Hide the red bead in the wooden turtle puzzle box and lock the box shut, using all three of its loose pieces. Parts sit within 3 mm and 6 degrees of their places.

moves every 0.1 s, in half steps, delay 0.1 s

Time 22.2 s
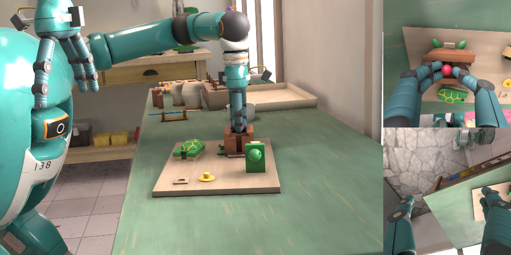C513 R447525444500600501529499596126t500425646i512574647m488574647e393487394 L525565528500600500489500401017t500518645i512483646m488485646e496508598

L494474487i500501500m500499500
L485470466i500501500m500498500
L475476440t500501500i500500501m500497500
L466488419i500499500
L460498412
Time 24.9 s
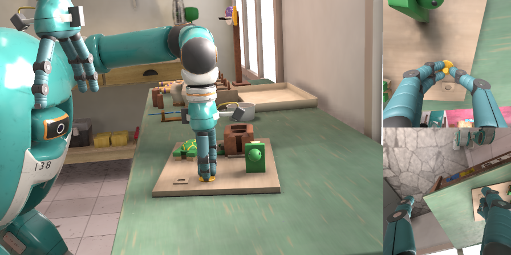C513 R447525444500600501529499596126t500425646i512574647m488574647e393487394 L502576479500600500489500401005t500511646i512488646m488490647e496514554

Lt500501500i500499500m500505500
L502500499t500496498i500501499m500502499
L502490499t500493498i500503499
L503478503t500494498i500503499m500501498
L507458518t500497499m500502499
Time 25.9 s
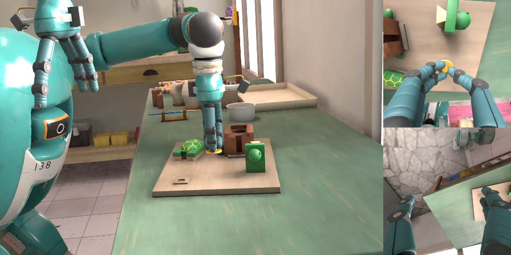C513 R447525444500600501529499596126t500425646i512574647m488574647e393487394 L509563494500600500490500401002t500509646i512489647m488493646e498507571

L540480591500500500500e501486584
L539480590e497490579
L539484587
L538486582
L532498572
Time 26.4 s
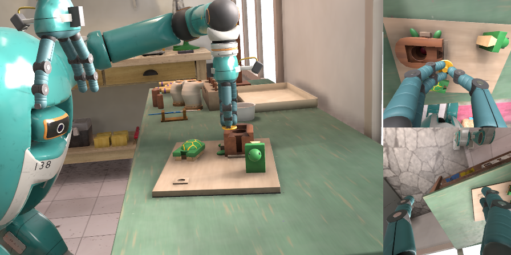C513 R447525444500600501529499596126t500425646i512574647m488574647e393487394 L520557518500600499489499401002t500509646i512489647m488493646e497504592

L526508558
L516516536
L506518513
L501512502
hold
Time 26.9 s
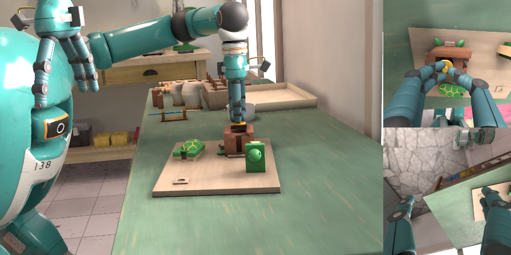C513 R447525444500600501529499596126t500425646i512574647m488574647e393487394 L524560529500600500489500401002t500509646i512489647m488493646e496506599

L500502500
hold
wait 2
L502506499
L500512497
L499516498i500504498m500501500
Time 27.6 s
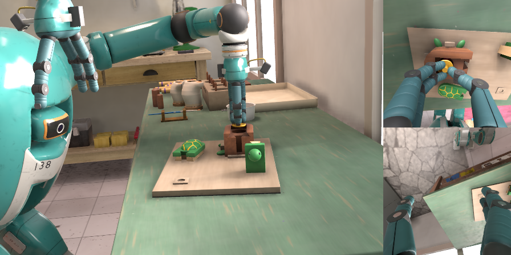C513 R447525444500600501529499596126t500425646i512574647m488574647e393486394 L525561529500600500489500401002t500509646i512489647m488493646e496507598

L500516500
L500516500
L500514500
L500508500
hold
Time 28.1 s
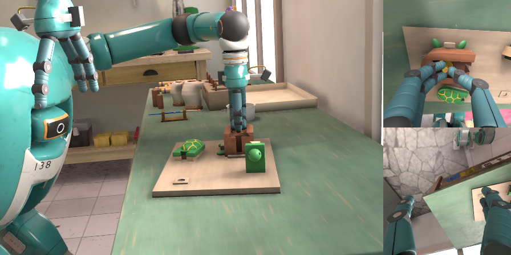C513 R447525444500600501529499596126t500425646i512574647m488574647e393487394 L524565529500600500489500401001t500510646i512489646m488493646e496509598

hold
Lt500498499i500503499
Lt500499500i500501500m500501500
Lt500501500i500499500m500499500
Lt500502500i500498500m500497500
Lt500503500i500496500m500496500
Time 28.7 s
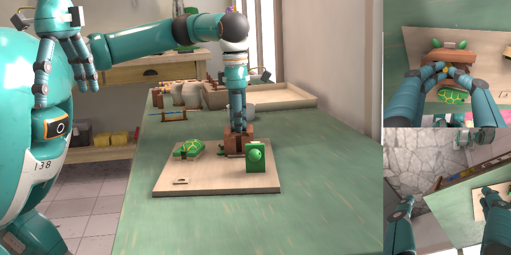C513 R447525444500600501529499596126t500425646i512574647m488574647e393487394 L524565528500600500489500401003t500510646i512488646m488492647e496509598

Lt500504500i500496500m500495500
Lt500504500
Lt500504500i500497500
L500500500t500505501i500497500
L500494500i500497500
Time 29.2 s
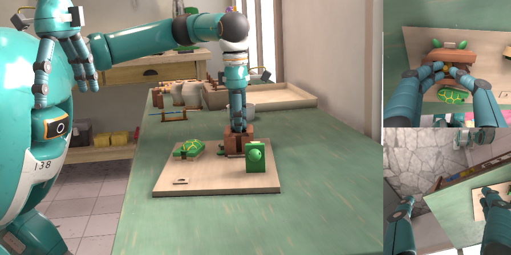C513 R447525444500600501529499596126t500425646i512574647m488574647e393487394 L524565529500600500489500401009t500513645i512485646m488488646e496509598

L500484500
L500470500t500501500i500500501
L502462499i500503500m500499500
L502468499t500499500i500503500
L500478500i500502500m500499500
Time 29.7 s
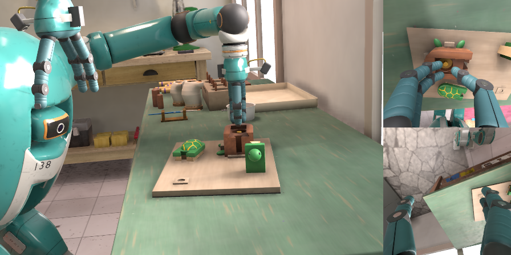C513 R447525444500600501529499596126t500425646i512574647m488574647e393486394 L525559529500600500490500401013t500516646i512485646m488487646e496506598

Lm500499500
L500496500
hold
hold
L497492500500498500500t500504500i500496500m500496500
L492486499500492500500t500512500i500487500m500487500
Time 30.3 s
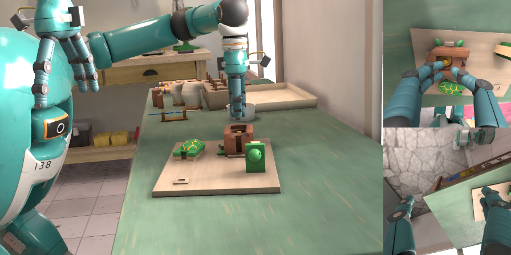C513 R447525444500600501529499596126t500425646i512574647m488574647e393487394 L524556529500600500490500401013t500516646i512486646m488486646e496505598

L476486496500472500500t500520500i500480500m500480500e496480501
L459492494500450500500t500525499i500475500m500475500e495482504
L447500491500434500500t500523499i500477500m500476500e495486507
L441510491501426502500i500484500m500484500
L437514489501424502500
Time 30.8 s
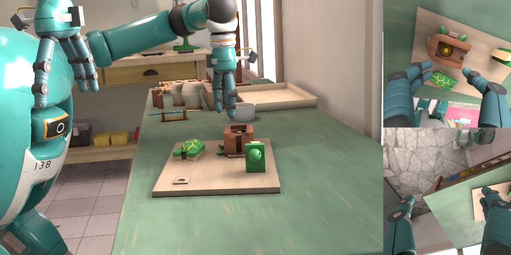C513 R447525444500600501529499596126t500425646i512574647m488574647e393486394 L515555527500600500530500405071t500545645i512457647m488457647e495501599

L437516489500424500500t500503500
L437520489500424500500
L438524490500424500500
L446532490501432502500
L457536494501444502500
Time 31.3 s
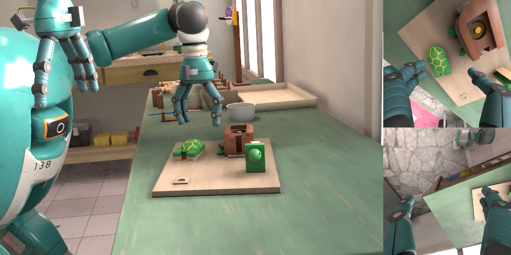C513 R447525444500600501529499596126t500425646i512574647m488574647e393486394 L498560524501600500584499446080t500550645i512452647m488452647e495501599

L473532496500466500500e502502496
L492524499500486500500
L497512500
L500506500
hold
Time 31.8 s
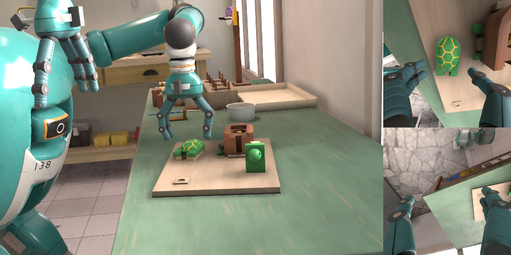C513 R447525444500600501529499596126t500425646i512574647m488574647e393486394 L493566523500600500594500465081t500550645i512452647m488452647e495502598

hold
hold
L500508500t500493500i500505500m500505500
L500518500
L500528500i500505500
L500530500t500496500i500505500m500505500
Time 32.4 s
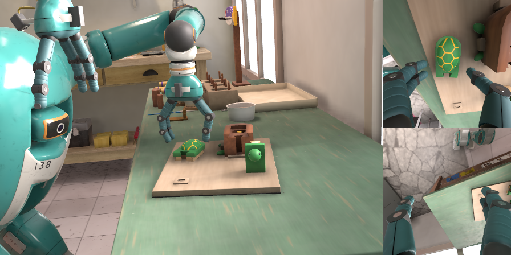C513 R447525444500600501529499596126t500425646i512574647m488574647e393486394 L493569523500600500594500465071t500544645i512456647m488456647e496504598

L500528500t500496500i500505500m500505500
L501522502t500496500i500505500m500505500
L501512502t500495500i500505500m500505500
Lt500495500i500505500m500505500
L500500500t500495500i500505500m500505500
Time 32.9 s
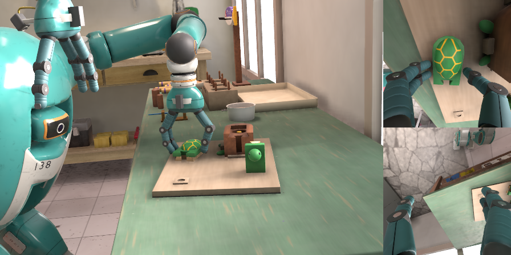C513 R447525444500600501529499596126t500425646i512574647m488574647e393486394 L494575523500600500594500465059t500538645i512462647m488462647e496506597

Lt500495500i500505500m500505500
Lt500500501i500505500m500505500
Lt500496499i500503499m500503499
L500498500t500487497i500509498m500509498
L500486500t500478494i500514497m500514497
L503470497t500477494i500516497m500516497
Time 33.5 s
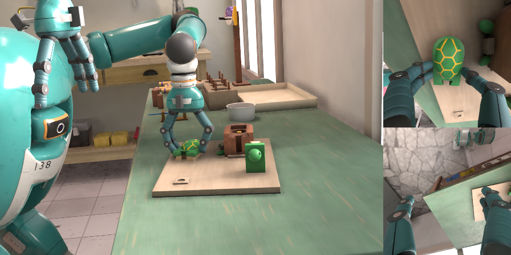C513 R447525444500600501529499596126t500425646i512574647m488574647e393487394 L493574523500600500594500465051t500534645i512467646m488466646e496506598

L512446493500498500500t500477494i500517496m500518496
L525428483500494500500i500518496
L549432466500488500500e499470467
L570448449500484500500e504480448
L582468442500480500500e507492438
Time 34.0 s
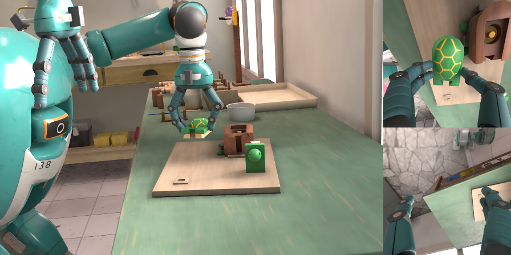C513 R447525444500600501529499596126t500425646i512574647m488574647e393487394 L503558516500600500596500473050t500533645i512467646m488466646e496499591

L583484441500478500500e508502430
L575502447500480500500e506508431
L563518457502484499500
L538526474500490497500
L517526489
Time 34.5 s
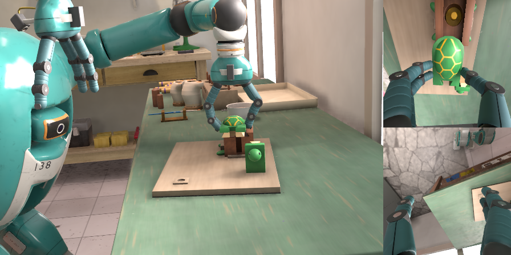C513 R447525444500600501529499596126t500425646i512574647m488574647e393487394 L521559504499600500599501488050t500533645i512467646m488466646e497502575

L506518498
hold
hold
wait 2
L498504504503500500500
L498508510
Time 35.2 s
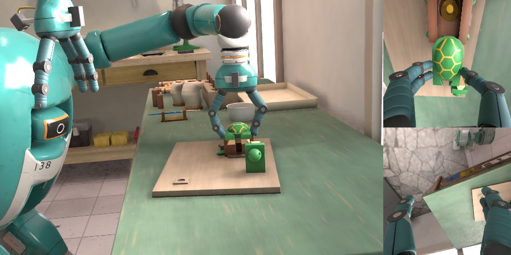C513 R447525444500600501529499596126t500425646i512574647m488574647e393487394 L522562504500600500599500489050t500533645i512467646m488466646e498503575

L498508514503500500500
L502504522
L504500530
L504500540
L504500543
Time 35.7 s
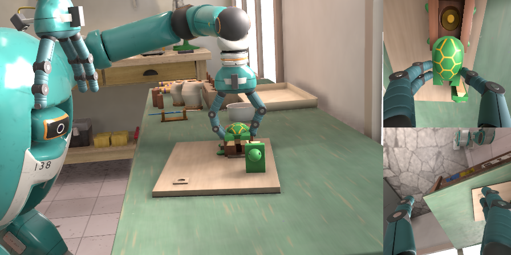C513 R447525444500600501529499596126t500425646i512574647m488574647e393487394 L522563509500600502599500489050t500533645i512467646m488466646e498503581

L504502543
L504502543501500502500
L505502545
L503502539
L504502533
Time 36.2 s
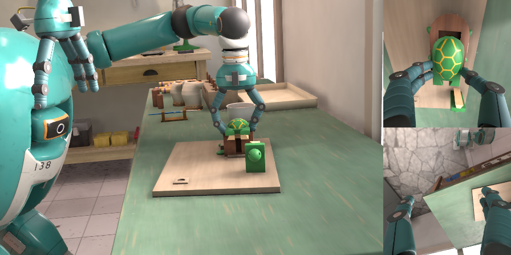C513 R447525444500600501529499596126t500425646i512574647m488574647e393487394 L523563520499600502599501489050t500534645i512467646m488466646e497503591

L503502523
L504502515
hold
L501502504
hold
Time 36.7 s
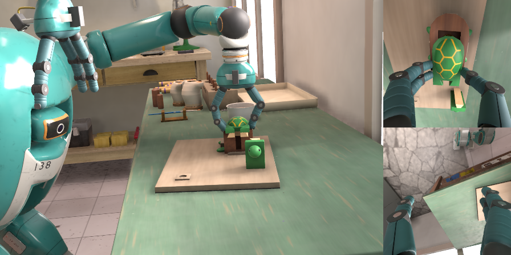C513 R447525444500600501529499596126t500425646i512574647m488574647e393487394 L524563524499600502599501489050t500533645i512467646m488466646e496503593

hold
hold
hold
hold
hold
